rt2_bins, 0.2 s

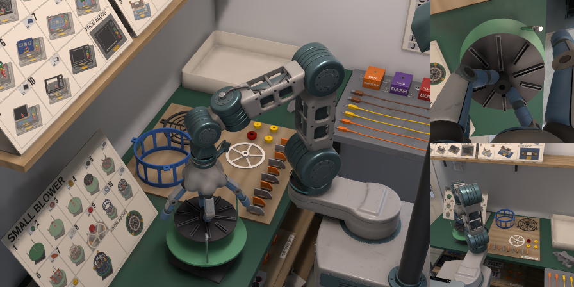R 442 180 1020, 0 0 -100, -55 83 -1, 23, tips 0 -21 158, 102 0 153, 0 22 158, -102 0 153. Base. Camera -26 1258 2218, 29 -71 -64, -93 -36 -2

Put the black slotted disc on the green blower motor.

0 128 127 109 128 128 128 242 128 128 128 128 128 128 128 128 128 128 128 128 128 128 128
